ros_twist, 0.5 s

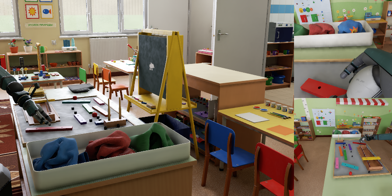R 805 468 57, 18 69 -70, 97 -25 0, 26, tips 15 18 124, 15 76 125, 7 44 74. Base. Camera 2297 275 534, -88 41 -25, 43 91 0

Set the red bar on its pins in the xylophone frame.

twist: {linear: {x: -0.006, y: -0.011, z: -0.060}, angular: {x: 0.00, y: 0.00, z: 0.00}}
gripper: {position: 0.026}
thumb: {thumb_x: 0.000, thumb_y: 0.000, thumb_z: 0.000}
index: {index_x: 0.000, index_y: 0.000, index_z: 0.000}
middle: {middle_x: 0.000, middle_y: 0.000, middle_z: 0.000}
cmd_vel: {linear: {x: 0.000, y: 0.000}, angular: {z: 0.000}}
